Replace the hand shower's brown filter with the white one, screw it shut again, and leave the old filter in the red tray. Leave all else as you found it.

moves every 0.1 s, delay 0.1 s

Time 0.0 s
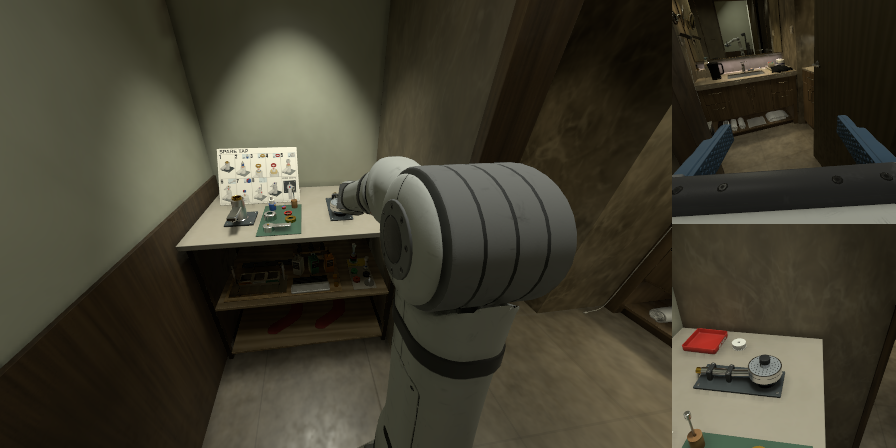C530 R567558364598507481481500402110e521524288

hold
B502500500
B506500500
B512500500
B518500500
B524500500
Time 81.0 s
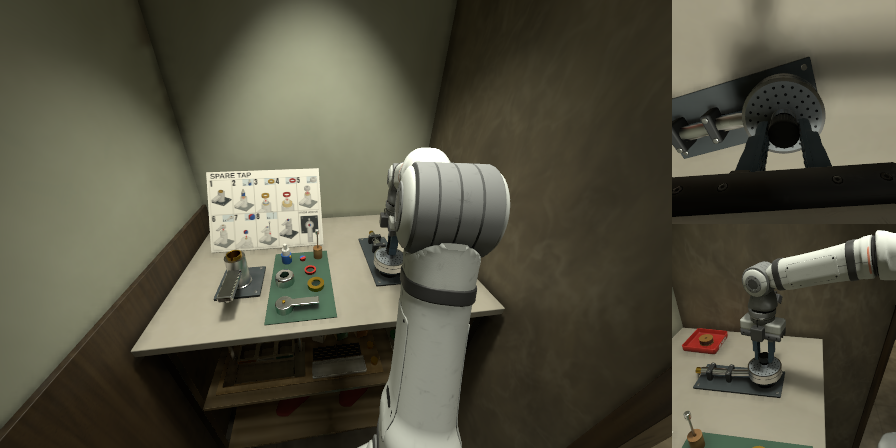C530 R544608398500600500485500401030e529530309

R500500500500547499500
R500501500500547499500
R500501500499548500500
R501501500499548500500
R501501500499548499500
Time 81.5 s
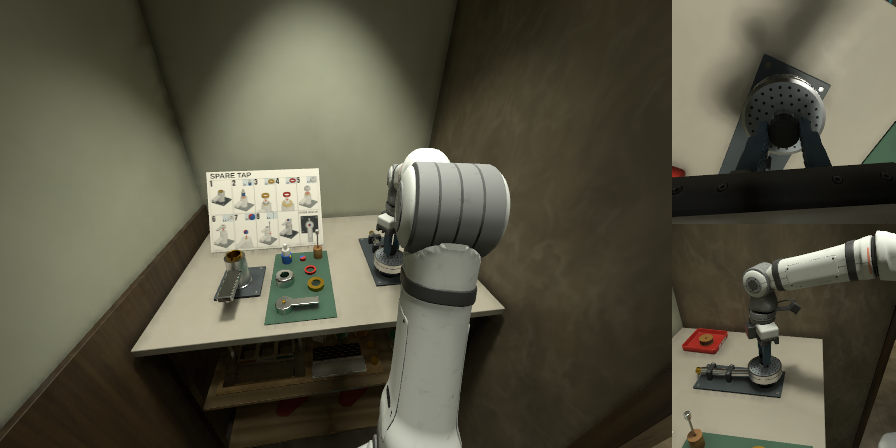C530 R544609398500600500415500447030e529530309

R501501500500547499500
R501501500500548500500
R501501500499548499500
R501501500499548499500
R501502500499547499500
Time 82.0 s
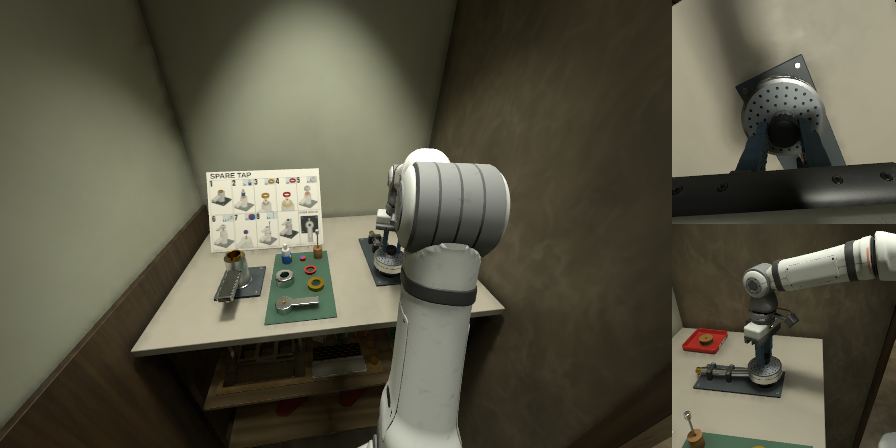C530 R544609398500600500405500530030e529530309

R501501500499548499500
R501501500499548499500
R501502500499548499500
R500501500499547499500
R500502500498547499500
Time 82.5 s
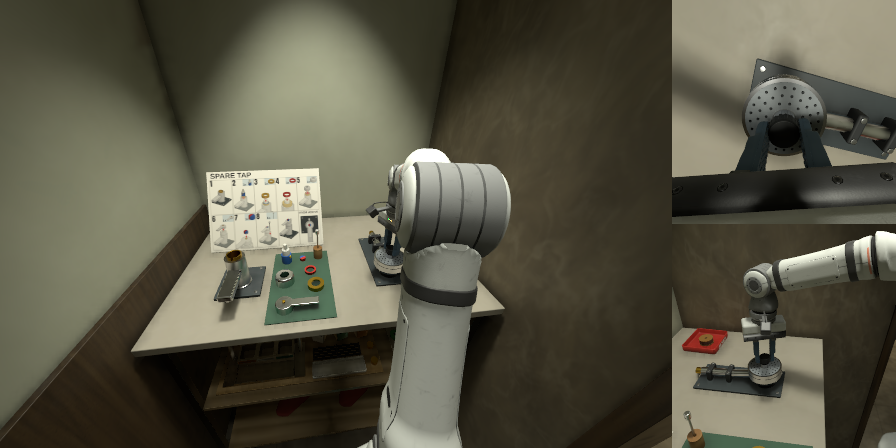C530 R544609398499600501461499592030e529530309

R500501500498548499500
R500501500498548499500
R500502500498548499500
R500501501498548500500
R500501501499548500500
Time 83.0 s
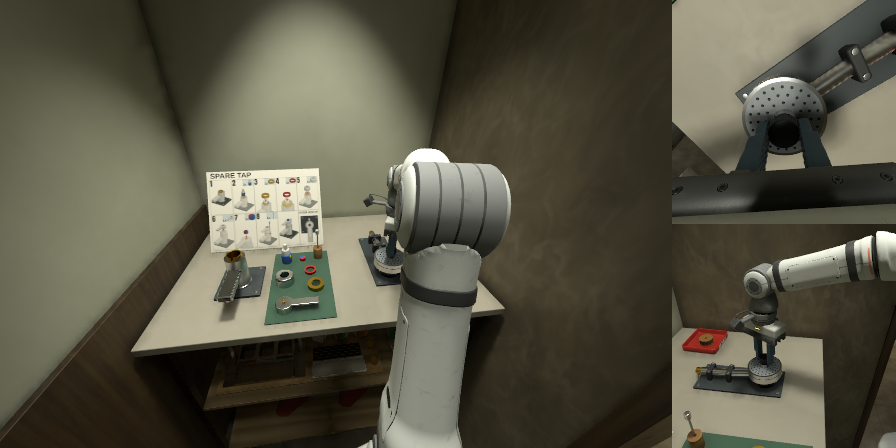C530 R544609398501600501544499590030e529529308

R500501501499548500500
R500502501499548500500
R500501501499547500500
R501501501499539500500
R501501501499521500500
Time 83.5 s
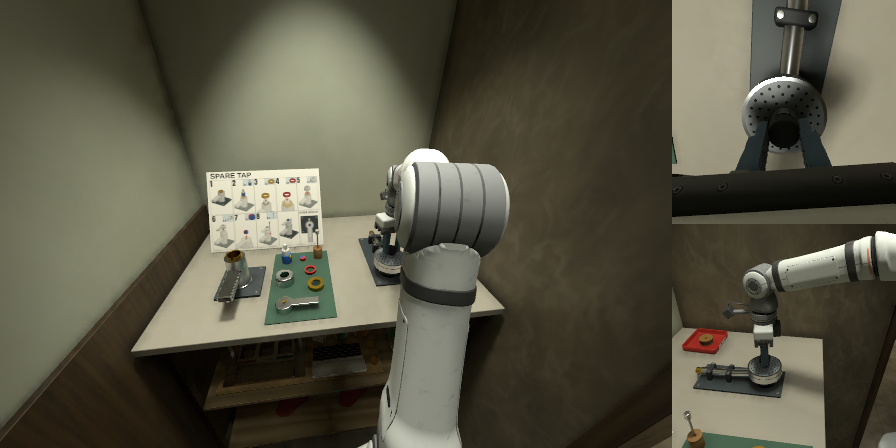C530 R544609398501600500597499525030e529530309

hold
R501501501500501500500
hold
hold
R501500500500496500511
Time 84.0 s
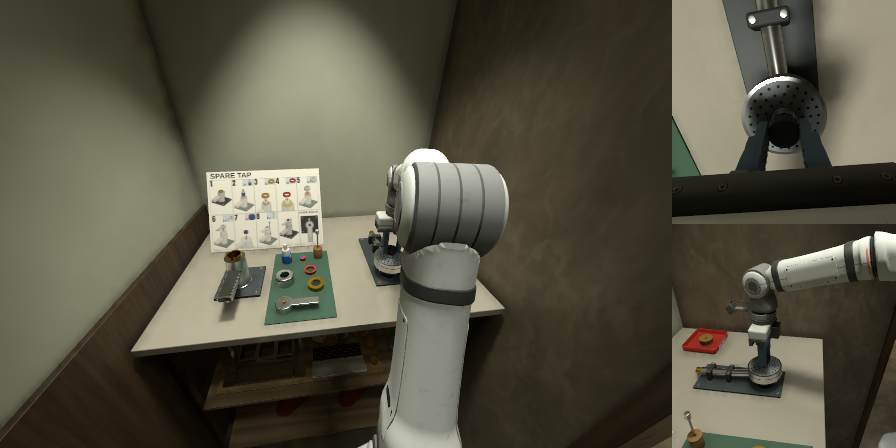C530 R544609398500600500600500506030e529530309

R501500500500488500500
R501500500501471501500
R500500500501454501500
R500499500501445501500
R500499500500443500500
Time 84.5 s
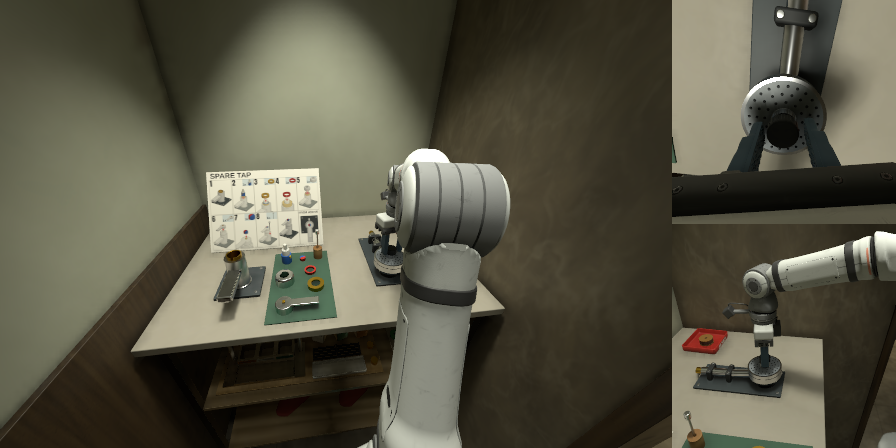C530 R544609398500600500591500543041e529530309

R500500500500443500500
R499500500500443501500
R500500500501443501500
R501500500501443501500
R500500500500443501500
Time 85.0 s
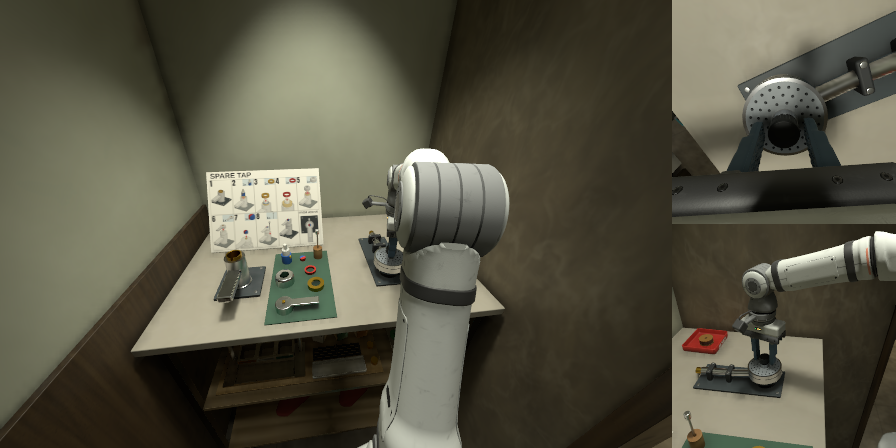C530 R544609398500600500510500599041e529530309

R500500500500443501500
R500500500501444501500
R500499499501444501500
R500499500501443500500
R500500500501443500500
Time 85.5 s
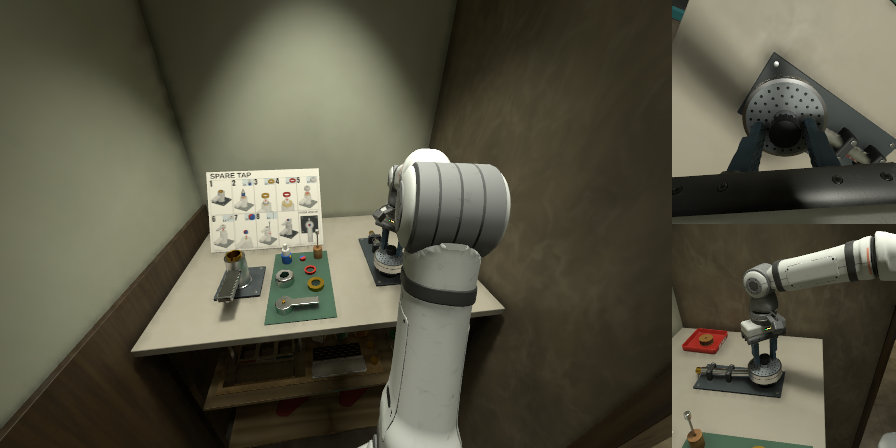C530 R544609398500600500421499561041e529530309

R500500500500443500500
R500500500500443501500
R500500500500443501500
R500500500501444501500
R500500500501444500500
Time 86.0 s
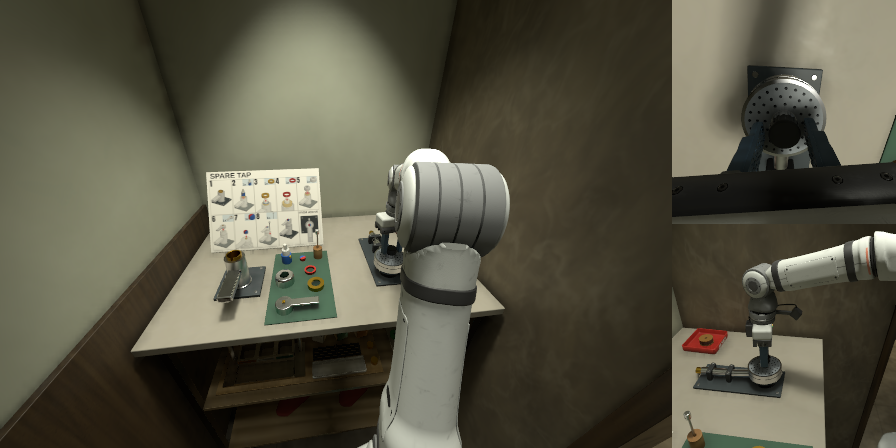C530 R544609398500600500407500463041e529530309

R500500500501443500500
R500499500501443501500
R500499500500443501500
R500500500500443500500
R500500500501443500500
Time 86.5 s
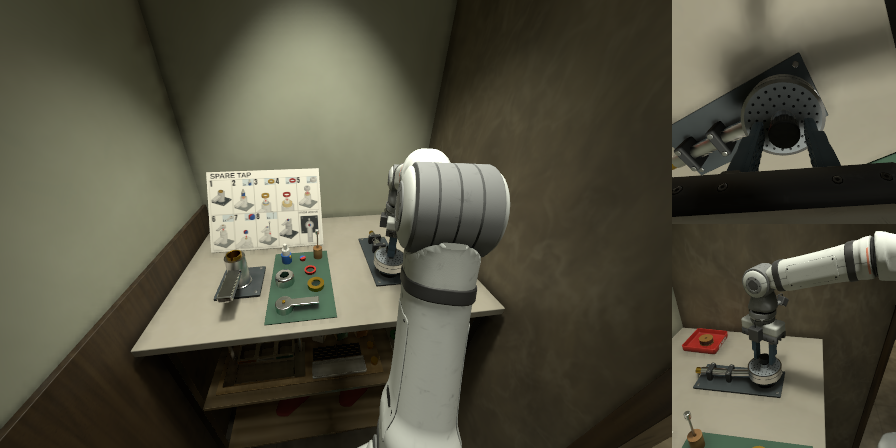C530 R544609398500600500483500402041e529530309

R500500499501444501500
R500500499501444501500
R500500500500443501500
R500500500500447501460
R500500500500470500500
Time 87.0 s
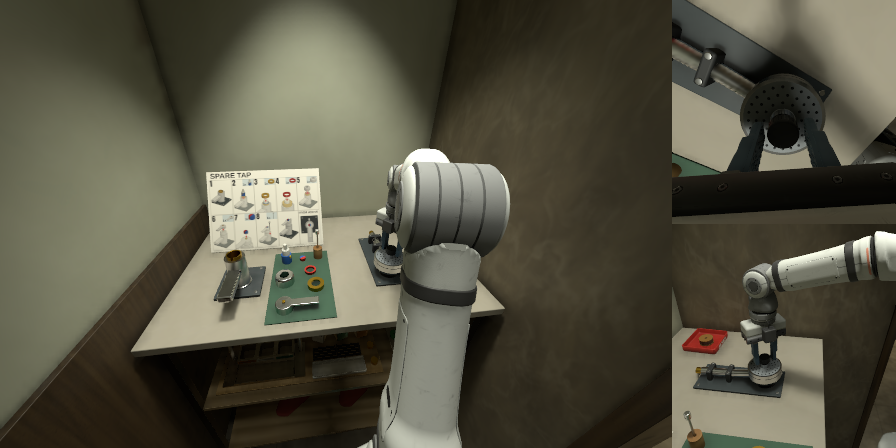C530 R544609398500600500575500434041e529530309

R500500500501497500500
R500499500500526500500
R501500500500546500500
R501500500500556499500
R501500500499558499500
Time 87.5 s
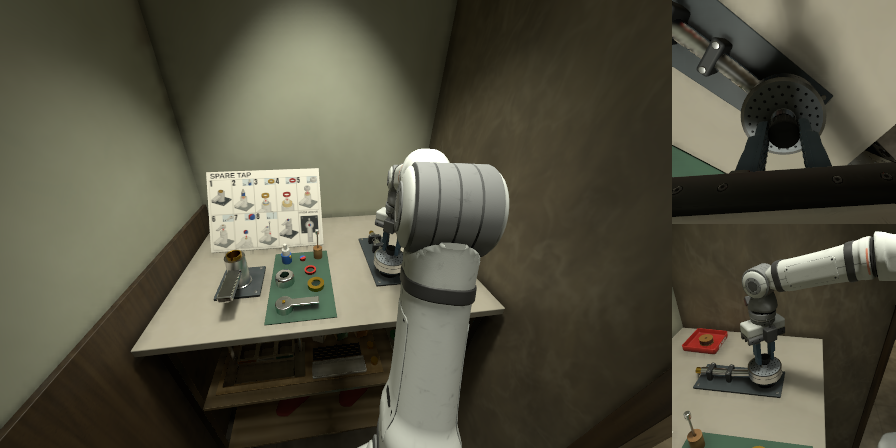C530 R544609398500600500570500429030e529530309

R501500500499557499500
R501500500499557499500
R501500500499557499500
R501500500498557499500
R501500500498557499500
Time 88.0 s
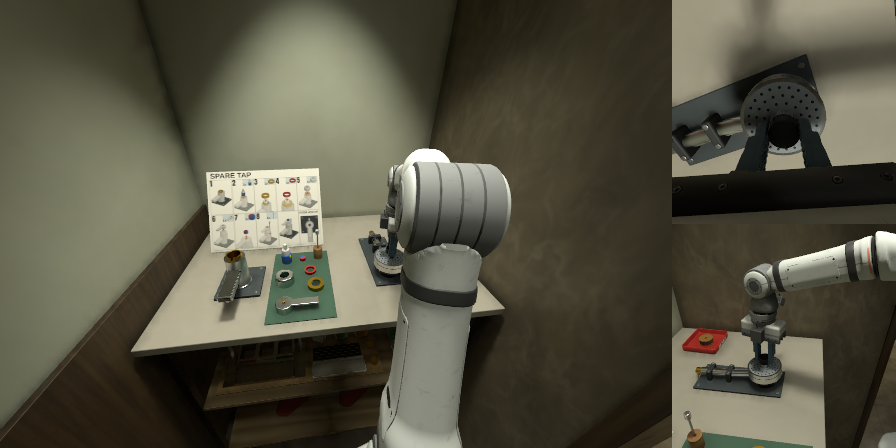C530 R544609398500600501475501403030e529529308

R501500500498557500500
R501500500498557500500
R501500500499557500500
R501500500499556500500
R501500500499556500500
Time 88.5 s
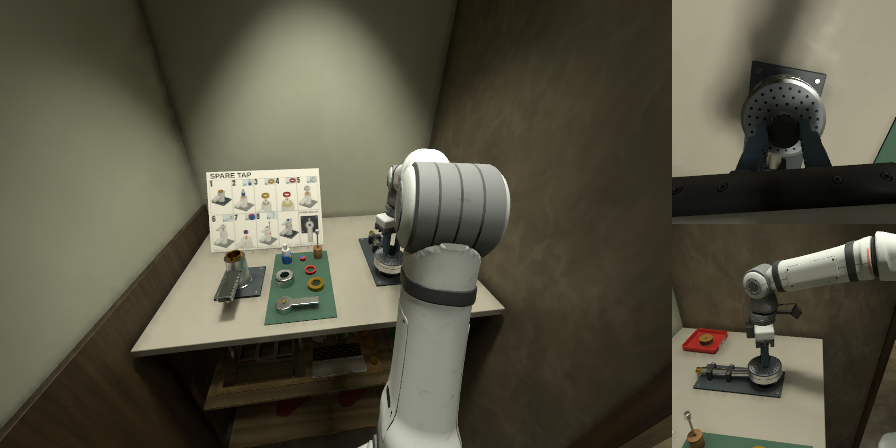C530 R544610398500600501404500471030e529529308

R501500500499557500500
R501500500499557500500
R501500500499557500500
R501500500499557499500
R501500500499557499500
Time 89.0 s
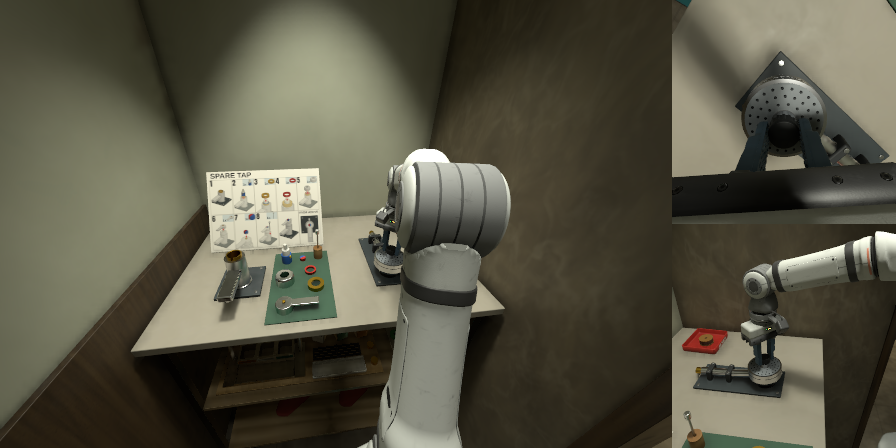C530 R544610398500600501425499566030e529530308

R501500500499557499500
R501500500498557499500
R501500500498557499500
R501500500498557499500
R501500500498556499500
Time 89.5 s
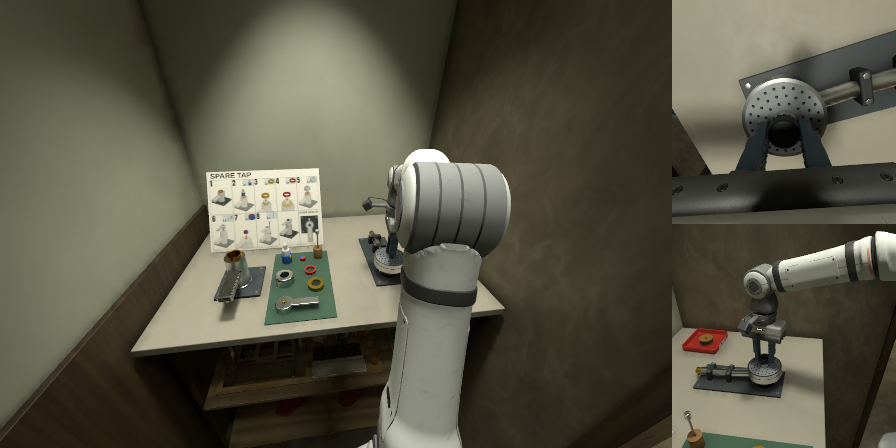C530 R544610398500600501518499598030e529529308

R501500500498556500500
R501500500499557500500
R501500500499557500500
R501500500499553500500
R501500500499534500500
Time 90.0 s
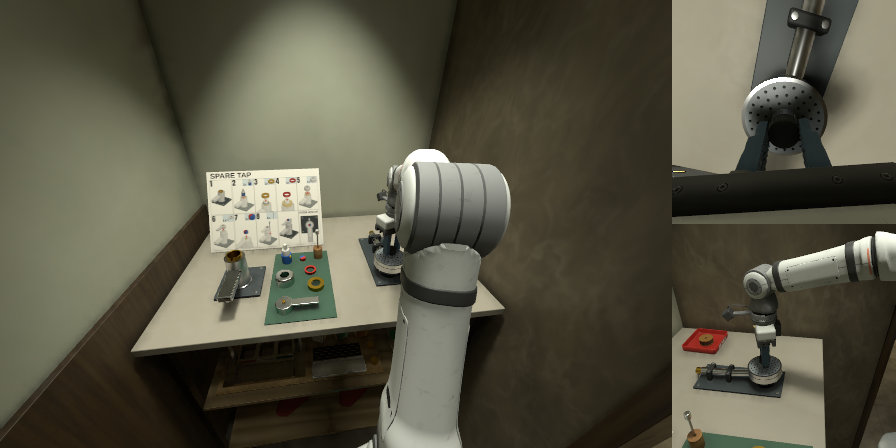C530 R544610398500600501593500536030e529529308

R501500500499514500500
hold
hold
R501500500499495500511
R501500500499488500500
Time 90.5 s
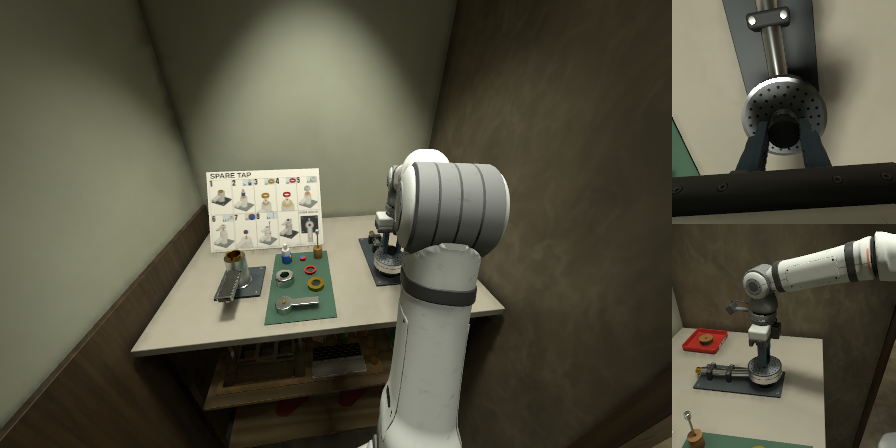C530 R544610398500600500600500506030e529530309

R501500500500471500500
R500500500500454501500
R499499499500445501500
R500500500501443501500
R500500500501443501500
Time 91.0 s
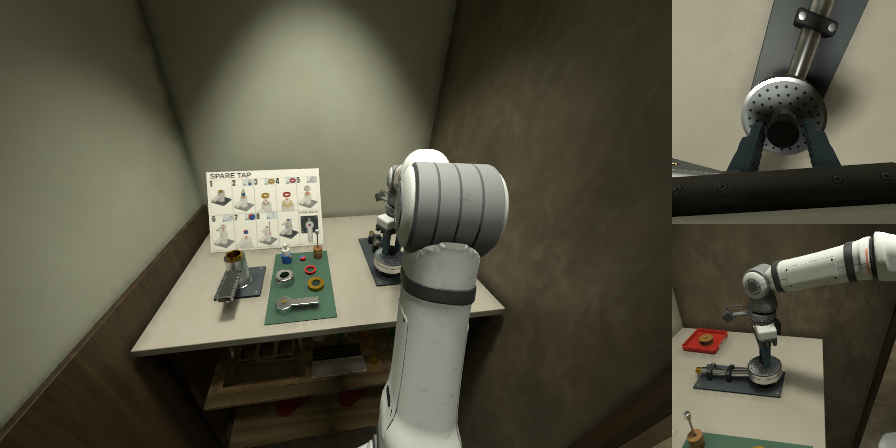C530 R544610398500600500580500560041e529530309

R500500500501443501500
R500500500500443500500
R500499500500444500500
R500499500501444501500
R500500500501443501500
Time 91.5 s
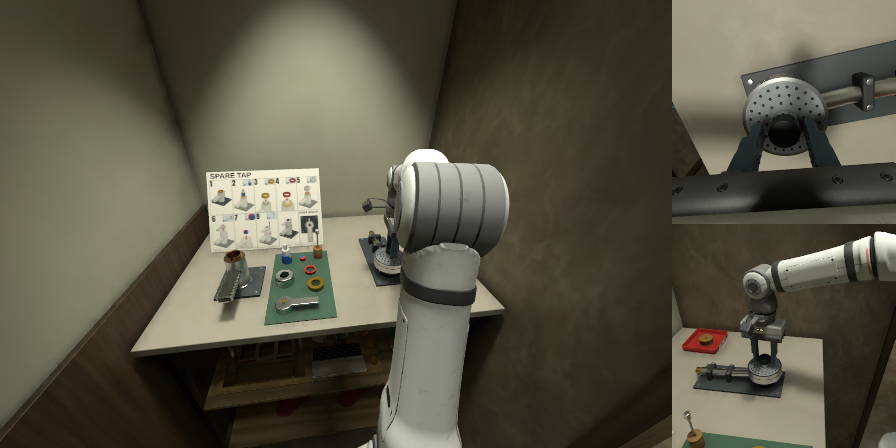C530 R544610398501600500490500599041e529530309

R500500499500443501500
R500500500500443500500
R500500500501443501500
R500500500501443501500
R500500500501444500500
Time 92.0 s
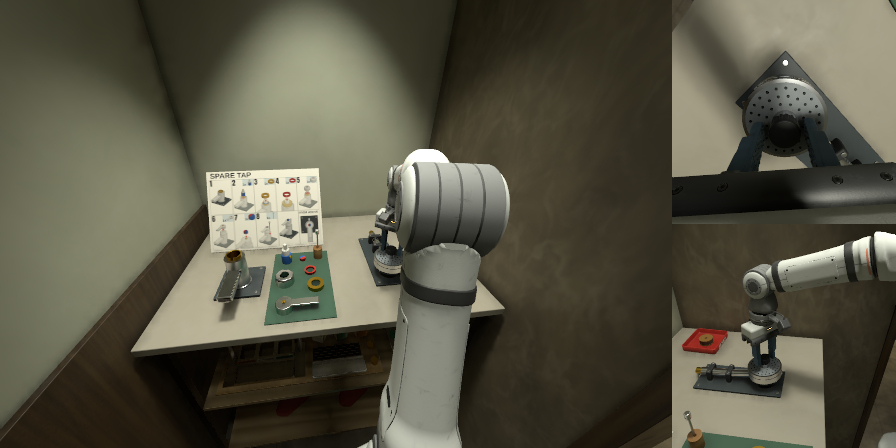C530 R544610398500600500410500543041e529530309

R500500500500444500500
R500499500500443501500
R500500500500443501500
R500500500501443501500
R500500500501443500500
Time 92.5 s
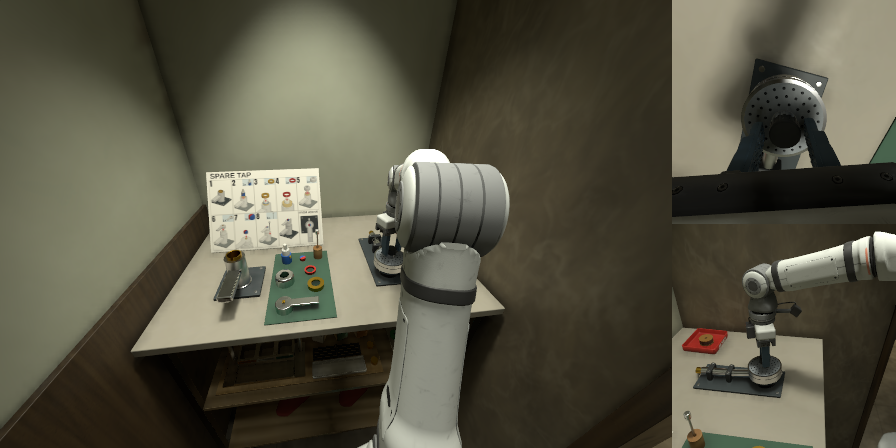C530 R544610398500600500416499445041e529530309

R500500500501443500500
R500500500501444501500
R500499500501444501500
R501499500501443500500
R500500499500443500500
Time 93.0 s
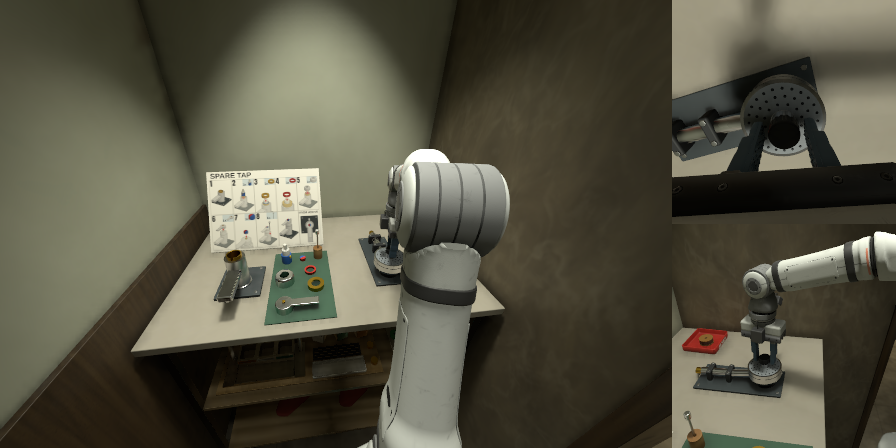C530 R544610398499600500503500400041e529530309

R500500499500443501500
R500500500501443501500
R500500500501448501460
R500500500500470500500
R500500500500497500500
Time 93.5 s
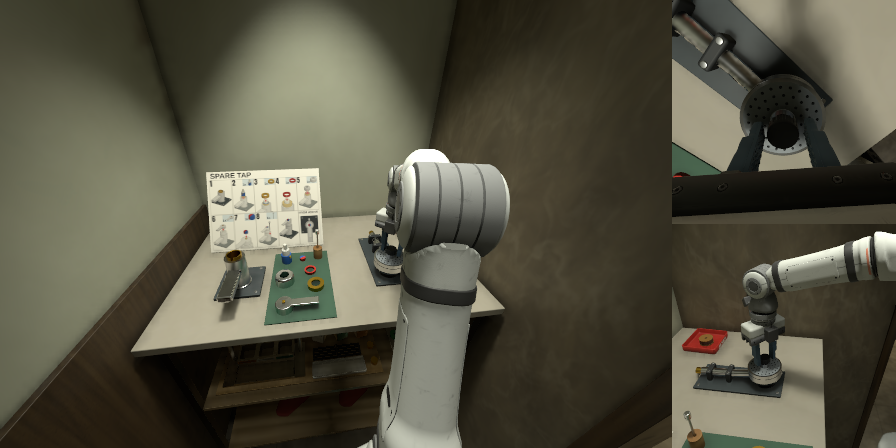C530 R544610398500600500586500449041e529530309

R500500500500526500500
R501499500500546499500
R501499500499556499500
R501500500499557499500
R501500500499557499500
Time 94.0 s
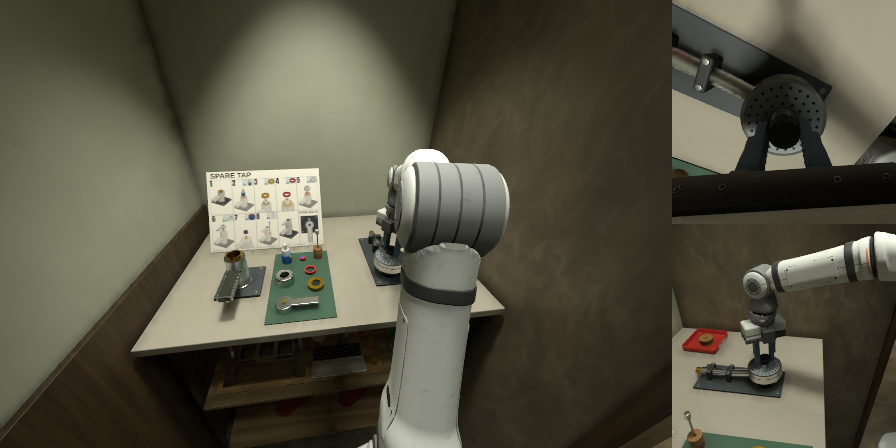C530 R544610398500600500554500416031e529530309

R501500500499557499500
R501500500498557499500
R501500500498557499500
R501500500498557499500
R501500500498557499500
